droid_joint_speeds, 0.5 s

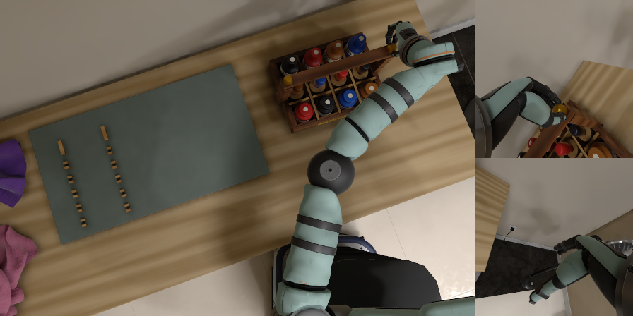R joints 126 121 -97 131 -124 89 -152, 418 -405 1052, 0 0 -100, 96 -30 0, 81, tips 13 -10 103, 18 89 104, 3 90 105. L joints 104 15 -59 43 77 -96 85, 706 -6 989, 1 5 -100, -99 -15 -2, 16, tips 12 -24 104, 18 -51 105, 4 -53 105. Torso joints 181. Base. Camera 315 356 1978, 12 0 -99, 1 -100 0

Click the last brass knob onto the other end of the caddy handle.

[0.00, 0.00, 0.00, 0.00, 0.00, 0.00, 0.00, 0.00, 0.000, 0.000, 0.000, 0.000, 0.000, 0.000, 0.000, 0.000, 0.000, -0.01, 0.02, 0.00, 0.04, 0.01, -0.02, 0.02, 0.99, 0.000, 0.000, 0.000, 0.000, 0.000, 0.000, 0.000, 0.000, 0.000, 0.000, 0.000, 0.000, 0.000]
